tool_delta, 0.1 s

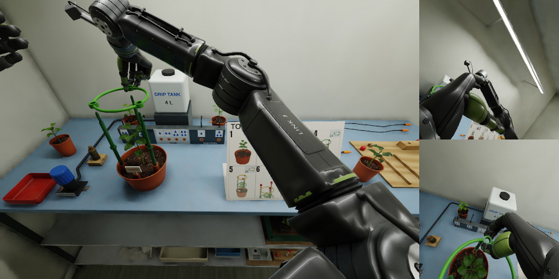R -254 218 526, -33 95 -2, 17 8 98, 15, tips 16 30 125, 21 60 125, 5 60 125, -10 40 66, -22 39 60. L -253 45 203, 98 -7 19, 20 34 -92, 96, tips 15 12 123, 21 -106 124, 4 -106 125, -13 -107 122, -28 -104 102. Base. Head -30 40. Camera 1425, 0 64 77, 100 0 0

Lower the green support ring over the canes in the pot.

R505505506500500500486t500524492i499491497m500488495r500500500l500500499 L501501500 B500500500
